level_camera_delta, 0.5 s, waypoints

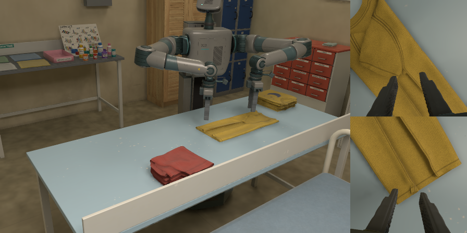R 188 689 1645, 0 100 -1, -11 -1 -99, 42. L 447 666 1725, 0 100 1, 11 1 -99, 43. Base. Camera 779, 1 39 92, 100 -3 0

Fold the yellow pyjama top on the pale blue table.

R490505523498562497500 L397506368502575505500 B500500500
